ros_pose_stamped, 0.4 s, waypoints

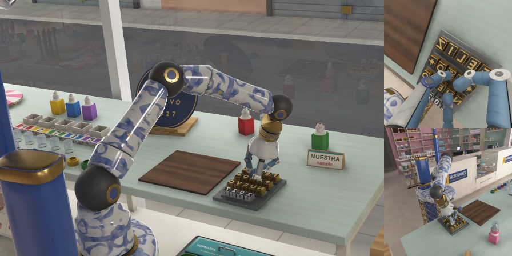R 511 -236 48, 9 38 -92, -17 -91 -38, 10, tips 0 0 146, 16 10 108, -17 10 109. Base. Camera -1085 -830 938, 83 41 -39, 41 -91 -9
pose: {position: {x: 0.5115, y: -0.2362, z: 0.0475}, orientation: {x: -0.976, y: 0.095, z: -0.025, w: 0.195}}
gripper: {position: 0.0095}
thumb: {thumb_x: 0.0000, thumb_y: 0.0001, thumb_z: 0.1460}
index: {index_x: 0.0162, index_y: 0.0095, index_z: 0.1082}
middle: {middle_x: -0.0168, middle_y: 0.0096, middle_z: 0.1087}
base: {forward: 0.0000, left: 0.0000, turn_left: 0.000}

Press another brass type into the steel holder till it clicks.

pose: {position: {x: 0.5148, y: -0.2204, z: 0.0549}, orientation: {x: -0.976, y: 0.096, z: -0.022, w: 0.192}}
gripper: {position: 0.0101}
thumb: {thumb_x: 0.0000, thumb_y: 0.0009, thumb_z: 0.1467}
index: {index_x: 0.0163, index_y: 0.0096, index_z: 0.1081}
middle: {middle_x: -0.0169, middle_y: 0.0094, middle_z: 0.1088}
